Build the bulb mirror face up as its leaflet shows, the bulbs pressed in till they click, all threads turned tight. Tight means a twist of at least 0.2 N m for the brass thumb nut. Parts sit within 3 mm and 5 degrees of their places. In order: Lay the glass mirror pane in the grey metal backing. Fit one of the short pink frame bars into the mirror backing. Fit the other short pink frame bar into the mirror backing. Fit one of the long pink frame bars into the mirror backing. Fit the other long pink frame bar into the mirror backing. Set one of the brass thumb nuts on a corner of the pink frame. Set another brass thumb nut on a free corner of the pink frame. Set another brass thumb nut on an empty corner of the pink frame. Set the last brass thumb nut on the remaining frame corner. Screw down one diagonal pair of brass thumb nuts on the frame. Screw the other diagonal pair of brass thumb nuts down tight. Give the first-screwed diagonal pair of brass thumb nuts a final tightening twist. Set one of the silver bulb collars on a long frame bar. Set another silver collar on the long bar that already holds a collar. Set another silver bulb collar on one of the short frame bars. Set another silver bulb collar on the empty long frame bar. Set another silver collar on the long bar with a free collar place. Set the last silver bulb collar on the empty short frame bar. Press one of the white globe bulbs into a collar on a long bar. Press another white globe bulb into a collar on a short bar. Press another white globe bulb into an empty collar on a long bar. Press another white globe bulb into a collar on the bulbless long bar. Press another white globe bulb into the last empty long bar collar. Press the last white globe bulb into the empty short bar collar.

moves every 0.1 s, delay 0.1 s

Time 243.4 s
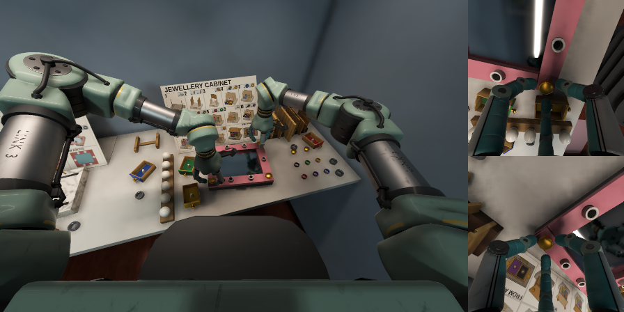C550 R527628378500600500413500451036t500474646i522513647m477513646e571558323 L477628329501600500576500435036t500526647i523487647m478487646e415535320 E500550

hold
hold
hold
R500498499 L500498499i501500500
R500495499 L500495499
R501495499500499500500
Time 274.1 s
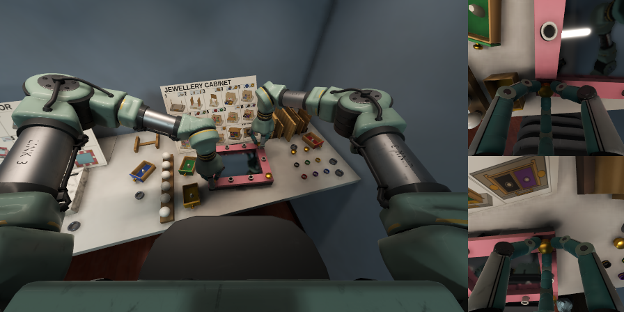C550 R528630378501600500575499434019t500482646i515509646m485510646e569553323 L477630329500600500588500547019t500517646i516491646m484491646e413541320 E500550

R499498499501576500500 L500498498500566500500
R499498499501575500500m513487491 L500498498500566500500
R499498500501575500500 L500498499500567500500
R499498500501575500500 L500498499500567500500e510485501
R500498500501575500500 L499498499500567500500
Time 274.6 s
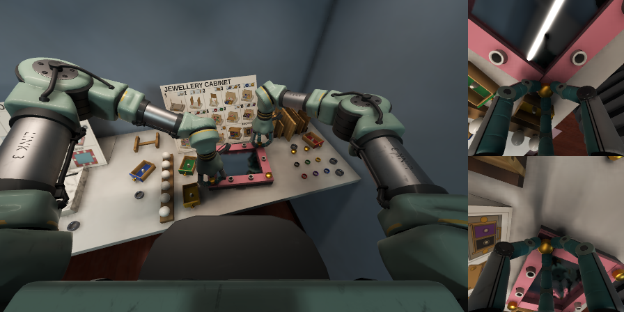C550 R528630378501600500492500400019t500482646i515509646m486510646e570555323 L477630329500600500594500467019t500517646i516491646m484491646e416536321 E500550

R500497500501576500500 L499498499500566500500
R500498500501576500500 L499498499500566500500
R500498500501576500500 L499498499501567500500t500490495i486507493m514507493
R500498500501575500500 L499498499501567500500t500491496i488506494m513506494
R500498500501575500500m512487492 L499498499500567500500t500492496i490506495m511505495
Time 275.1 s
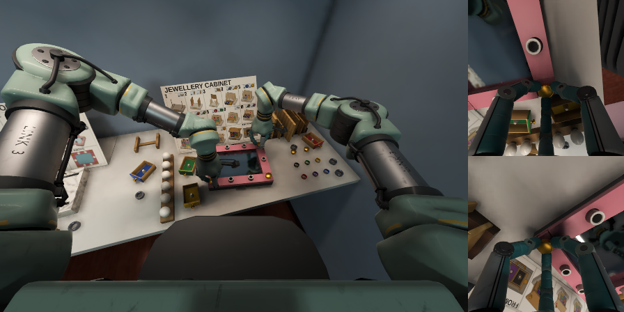C550 R527631378501600500410500457019t500482646i515508646m486510646e570559323 L477630329500600500531500405019t500517646i516491646m484491646e419531321 E500550

R501498500501576500500 L500498499500567500500i489506494m512506494
R501498500501576500500 L500498499500567500500t500490495i487508493m514506493
R501498499501576500500e497515499 L500498500500567500500t500489494i486509492m516507491
R501498499501572500500m511486492 L499498500500563500500t500492496i491507495m512504494
R501498498500553500500 L500498500501546500500t500491495i490509494m514504493
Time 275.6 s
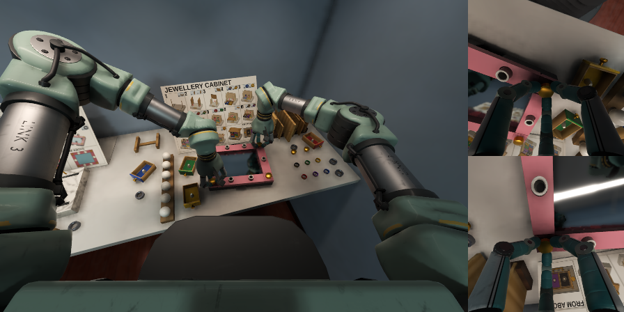C550 R528631378501600500423500564019t500481646i516506646m487510646e571564322 L477630328500600500435500424020t500517646i514490646m483492646e423527320 E500550

Ri483496491m509484492 L500498500501526500500t500489495i490510494m516504493
R500498498500512500500 Lt500490496i491512494m514500495
Ri481499491m507482492 Lt500489495i490514493m516500494
L501498498500501500500t500488495i489515492m518500493
Rt500512494i481499492m507481492 Lt500488494i489516491m518499492
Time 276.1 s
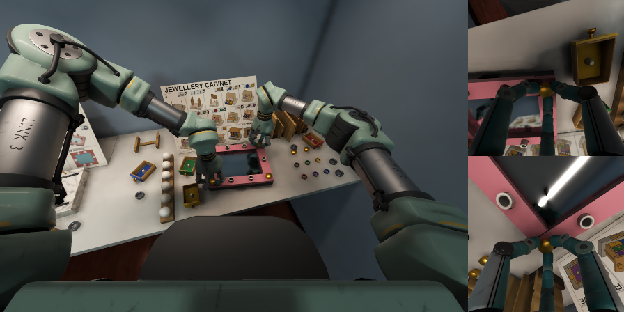C550 R528630378501600500451500587019t500481646i517506646m488511645e571565322 L477630329500600500415500447019t500517646i514488646m484495645e423526320 E500550

hold
Li490517491m518498492
R500497498500500500500t500506498i491499497m506493497 L501498498500499500500t500494498i494507497m508501497
R500497498500498500500t500501500i500499500m501500500 L501498498500498500500t500500501i499500500m500500501
R500497498500496500500t500499500i502500500m499501500 L501497498500496500500t500502500i501499500m499499500
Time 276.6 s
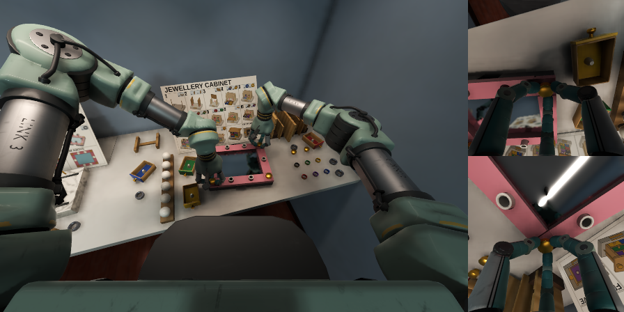C550 R528630378501600500450500587020t500481646i516506646m487511646e571565322 L477630329500600500415500447019t500517646i514488646m484495645e423526320 E500550

R500497498500495500500t500497500i502501500m497501500 L500497499500495500500t500502500i503499500m498498500
R500497499500486500500t500496499i503502499m497501499 L500497499500486500500t500503499i504499500m498497499
R500497499500471500500t500495500i504504500m494501500 L500498499500471500500t500505500i505498500m497495500
R500498499500457500500t500497500i503504500m494500500 L500499499500456500500i505500500m497495500
R500499498500448500500i502504501 L500500499500447500500m498496501
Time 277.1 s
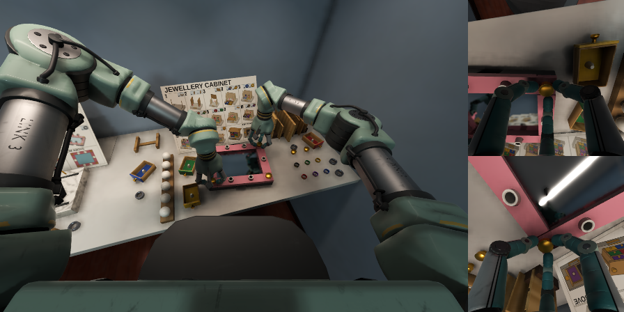C550 R528630378501600500439501579029t500476646i520508646m484514646e571564322 L477630329500600500423500436028t500522646i518486646m480492646e423526320 E500550

R500499498500445500500m497499500 L500499499500444500500i503501500m499497500e495508501
R500498499500445500500 L500499499500444500500t500501500
R500499499500453500500t500504500i495498500m503497500 L499499498500453500500t500495500i497503500m504501500
R500499499500469500500 L499500498500468500500
R500500498500483500500t500504501i495498500 Lt500495500
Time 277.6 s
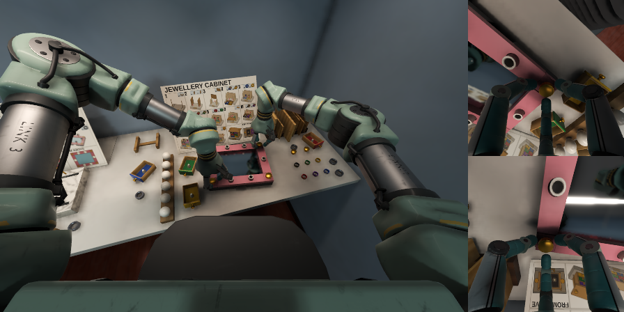C550 R528630378501600500402501519033t500476646i521512647m479512646e571561323 L477630329500600500486500401033t500524647i521487646m479488646e421529320 E500550

R500499499500493500500t500504501i495498500m503498501 L500500499500493500500t500495500i496502500m504502500
Rt500505500i495497500m503498501 Lt500495500i496502500m504502500
R501499499500500500500t500501499i499499499m504498500 Lt500500499i496502500m504502500
R500499499500511500500t500500499i500500499m505497499 L500499499501511500500t500498499i499501500m501501500
R500499499500530500500t500506498i493496497m505497497 L500500499501530500500t500490496i491505495m510506495
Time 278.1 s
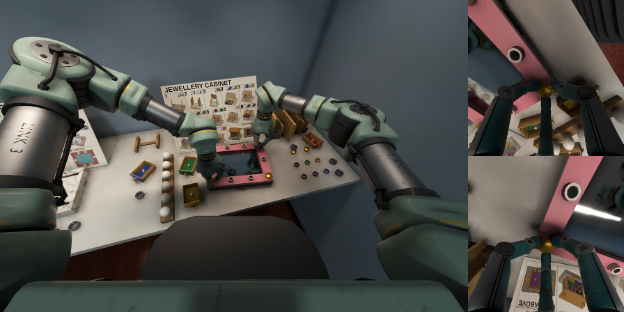C550 R528630378501600500400501503022t500481647i516510648m484510647e571561323 L477630329500600500501500400022t500519647i517490647m483490647e420530321 E500550

R500499498500547500500t500513495i484491492m513492493 L500499499501547500500t500483492i482510489m518510489
R500499498501557500500t500516493i480489489m516489490 L500499499500557500500t500479489i477514484m524512484
R500499498501561500500 L500498499500561500500i479515486
R499498497500562500500t500517492i476491487m515486490 L500498499500562500500i482518487m526506486
R499498498500552500500t500519491i473493486m515483488 L500498500501552500500t500482491i484520487m527503486
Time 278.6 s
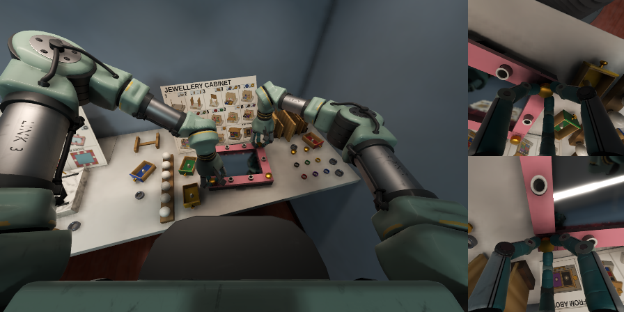C550 R528630378501600500423501564019t500482647i517504646m489512646e571563322 L476630328500600500440500420019t500516646i511486645m482498645e422527320 E500550

R500498499500534500500t500516492i475498489m512481490 L500498500501534500500i486522487m529501486
Rt500518490i473500487m513477487 Li487524487
Rt500520489i471500485m514474485 L501498500500506500500i487525487m529499486
Ri470501485
Rt501519490i470502485m513473485 Lt499482490i488527486m530498486
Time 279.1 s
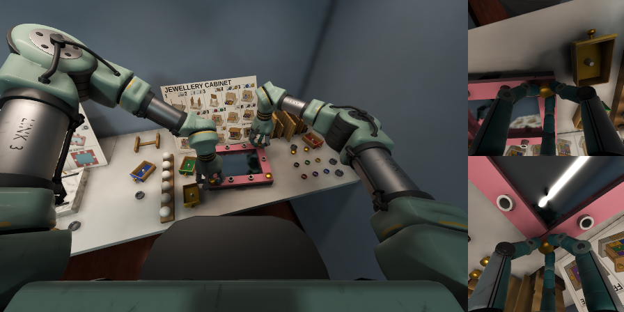C550 R528630378501600499452501588018t500483646i516501646m490514646e571565322 L476630329500600500415500447019t500516646i511486645m482497645e423526320 E500550

Rt501519490i470503485m513472485
Rt501515493i476499489m513479488 Lt499486493i488520489m523501489
R500498500501499500500t500505498i492499497m505493497 L501498499500499500500t500495498i496506497m508501497
R500498500501497500500t500499500i501500500m500501500 L501498499500497500500t500501500i500499500m499501500
R500497499501495500500t500498500i502501500m498501500 L500498499500496500500t500502500i502498500m498499500
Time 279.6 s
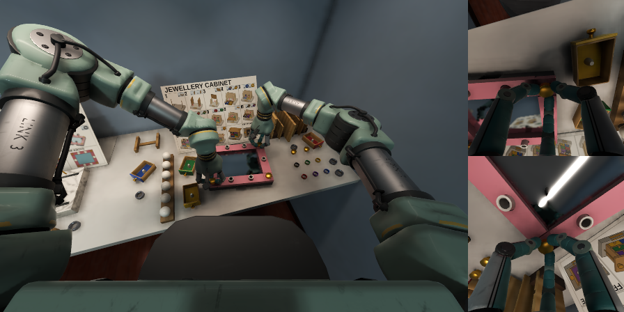C550 R528630378501600500452501588019t500482647i517501646m490514646e571565322 L477630329500600500415500447020t500517646i511486645m482497645e423526320 E500550

R500497499500491500500t500498500i502503500m497502500 L500497499500492500500t500502500i503498500m498498500
R500497499500478500500t500497500i502503500m496502500 L500497499500479500500t500503500i504498500m497497500
R500498499500463500500t500494499i505508500m492500500 L500498499500463500500t500505500i506500501m497494501
R500498498500451500500i503509500m492498500 L500499499500451500500t500505500i507502501m499493501
R500498498499446500500t500498500m494497501 L499499498500445500500t500503500i506503501e497508501
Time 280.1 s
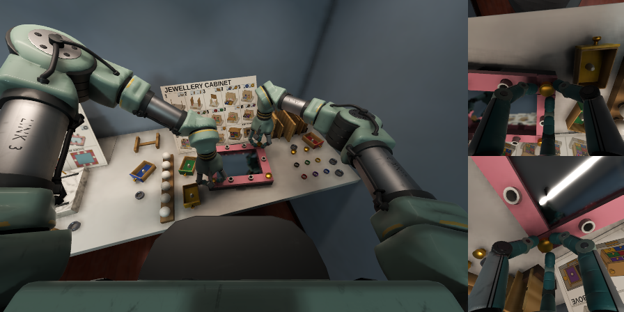C550 R528630378501600500430500571031t500476646i522506646m483516646e571563322 L477630329500600500432500427031t500524647i517484646m477493646e422527320 E500550

R501498498499444500500i500504501m496498501 L500499498500444500500m500496500
R501499499500446500500t500503501i496500501m501497501 L500499498500446500500t500495500i498504500m505500500
R500500499500460500500t500505500m503497500 L500500499500460500500t500494500
R500500499500476500500t500506500i494498500m504497500 L499500499500476500500t500494500i496503500
R500499499500489500500t500506500i494498500m505497500 L500500499501489500500t500494500i496502500m504502500
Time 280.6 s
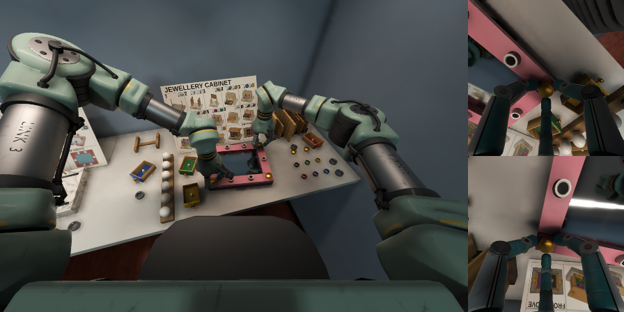C550 R528630378501600500401501513030t500477647i520511647m480512647e571561323 L477630329500600500491500400028t500522647i519489646m481489647e421529320 E500550

R500499498500495500500t500505500i494497500m504497500 L500500499501495500500t500494500i496502500m504503500
Rt500501500i499500500m505497500 Lt500500499i496503500m504503500
R500499499500504500500t500500499i500500499m505497500 L500499499500504500500t500491496i490506495m510506495
R500500499500520500500t500510495i488492493m510494494 L500500499500520500500t500483491i481511488m520512487
R500500498500539500500t500519491i477486486m519489487 L500499499500539500500t500476487i474515481m527516480
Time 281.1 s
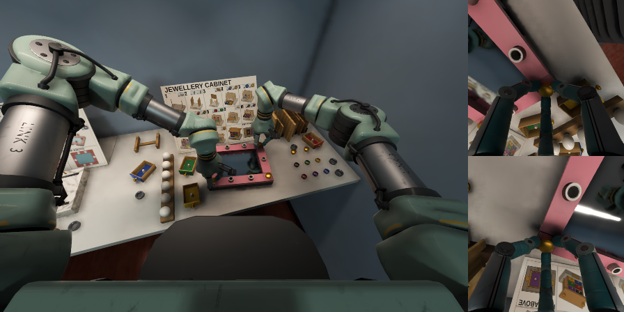C550 R528630378501600500400501504023t500480647i518511648m485509648e571560323 L477630329500600500501500400021t500519647i516491647m484490647e420529321 E500550

R500499498500553500500m518489487 L500499499500553500500
R500498498501560500500m517487489 L500498499500560500500i478517483m526513482
R500498498501562500500t500519490i474489485m517483487 L499498499501562500500i480519484m529511482
R499498497500559500500t500521489i469491483m517478485 L498498500501560500500i483519485m532508481
R498498497500544500500t500523487i465492480m518475483 L498498501501544500500i485521486m534505481
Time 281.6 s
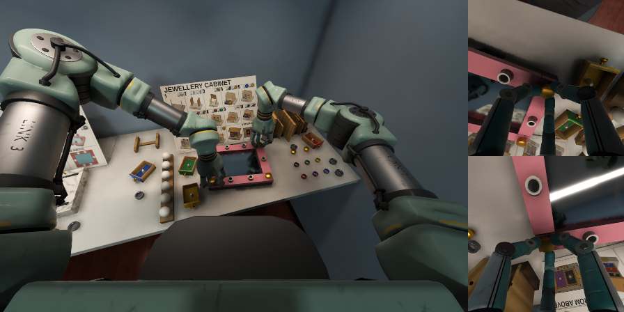C550 R528630378501600500423500563020t500483646i519504646m491514645e570563323 L477630328500600500441500420019t500517646i509488644m480497646e422527320 E500550

R499498499t500521489i470498484m516475484 Li485524485m532501482
Rt500522488i470500485m517473483 L501498500500510500500i487528485m531498484
Ri468502483m517470481 Lt499479488i487530484m531497484
Ri468503483m516469481 Lt499479488i488531484m532496484
Rt501523488m516468481 Lt499479488i488532484m532495484
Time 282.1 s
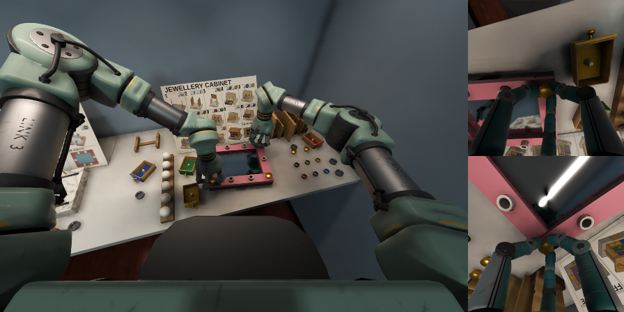C550 R528630378501600500452501588018t500483646i516500645m491515645e571564322 L476630329500600500415500448018t500516646i508485644m483501645e424526320 E500550

Rt501523487i467505483m515467480 Lt499479488i489533483m533494484
Rt500512495i483498493m512484491 L501498500501500500500t499489494i491517492m518500492
R500498500501498501500t500499500i500499500m501500500 L501498500501498500500t500499500i499500500m500501500
R500497500501496501500t500498500i501501500m499501500 L501497500501496500500t500501500i501499500m499499500
R500497499500494500500t500498500i501502500m497501500 L501496500501495500500t500502500i503499500m498498500
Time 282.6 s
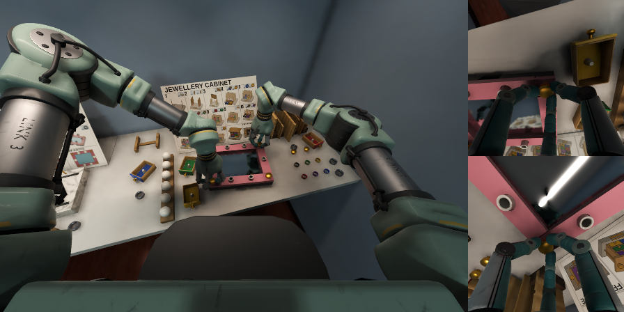C550 R528630378501600500452501587019t500482647i517499646m491515645e571564323 L477630329500600500415500447020t500517646i508484645m482502645e424526320 E500550

R500497499500482500500t500497500i502503500m496501500 L501496500500482500500t500503499i504499500m498497500
R500497499500462500500t500493499i506508500m491501500 L500497499500462499500t500506499i508499500m495493500
R500497499500456500500i507509500m491499501 L500498499500455499500t500506499i509501501m497490501
R500498498500466500500t500497500i503510501m492498501 L499499498500465500500t500505500i508503501m498491501
R500498498i500507501m495497501 Lt500502500i506503501m500493501
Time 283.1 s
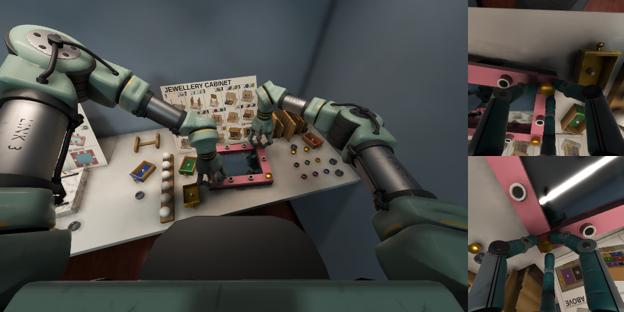C550 R528630378500600500423500563034t500474646i524507646m482516646e571562323 L477629329501600500441500420033t500525646i517484645m477493645e422527320 E500550

Lt500500501i504502501
hold
Ri499501500 Lm500499501
hold
Rm499500500
Lm500499500
L500500499
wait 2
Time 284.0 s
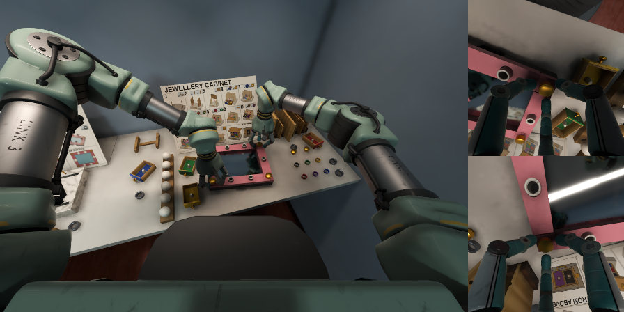C550 R528630378500600500417500556036t500474647i523513647m478513647e571562323 L477629329500600500449500414036t500526647i522487646m477487647e422527320 E500550

hold
hold
R500484499 L500485498
R500472498500499500500 L500473499500499500500
R501465494500493500500 L499466503500493500500
R501469487500485500500 L498471507500486500500
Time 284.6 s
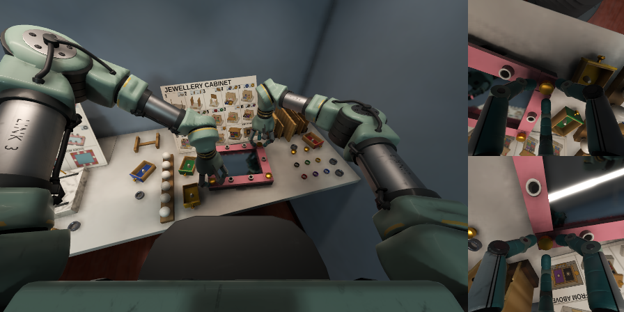C550 R528625378500600500417500556036t500474647i523513647m477513647e572558323 L477625329500600500449500414036t500526647i522487646m477487647e421523319 E500550

R502477481500479500500 L498479513500480500500e498491496
R502483477500477500500 L498485518500477500500e500495498
R503488475500476500500 L498488521500477500500
R503489474500476500500 L498490522500477500500
R503491473499476500500 L497491521500477500500
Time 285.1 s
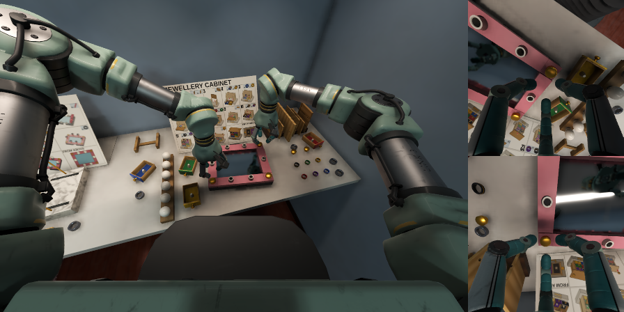C550 R528617372500600501406500534036t500474647i523513647m477513647e578553321 L476618334500600500471500404036t500526647i522487646m477487647e420520317 E500550

R503491472499476500500 L497492522500476500500
R503491472499476500500 L497492522500476500500
R503492472500476500500 L497492522501476500500
R503493472500476500500 L497493522501476500500
R503493472500476500500 L498493522501476500500
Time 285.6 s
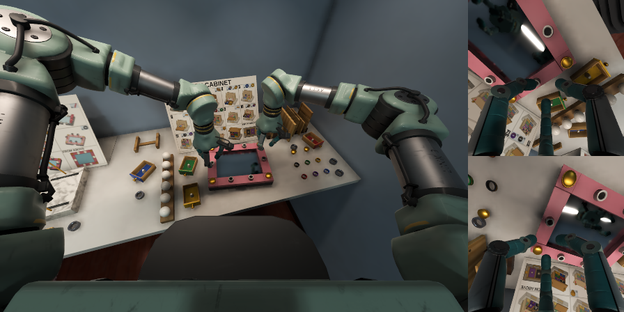C550 R530614360500600500400500497036t500474647i523513647m477513647e587550318 L475615345500600500507500400036t500526647i522487646m477487647e420520318 E500550

R503493473500476500500 L498494523500476500500
R503493473499476500500 L498494522500477500500
R503494473499476500500 L497494522500477500500
R503495472499477500500 L497494522500477500500
R503495472500476500500 L497495523500476500500
